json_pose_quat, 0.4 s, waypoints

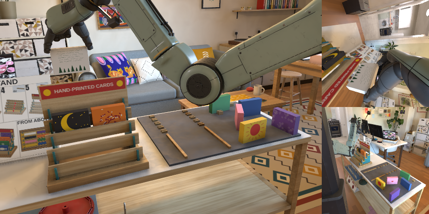R 800 -289 383, 30 -64 -71, 91 43 0, 72, tips 19 -6 149, 20 117 151, 8 54 75, -14 52 67. Base. Camera 463 467 469, 8 -93 -35, -100 -7 -4
{"arm": {"position": [0.800, -0.289, 0.383], "rotation": [0.321, 0.496, 0.781, -0.204], "gripper": 0.072, "thumb": [0.019, -0.006, 0.149], "index": [0.020, 0.117, 0.151], "middle": [0.008, 0.054, 0.075], "ring": [-0.014, 0.052, 0.067]}, "base": [0.000, 0.000, 0.000]}

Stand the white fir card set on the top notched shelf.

{"arm": {"position": [0.821, -0.269, 0.313], "rotation": [0.324, 0.494, 0.781, -0.202], "gripper": 0.057, "thumb": [0.020, 0.023, 0.152], "index": [0.020, 0.089, 0.153]}, "base": [0.000, 0.000, -0.001]}
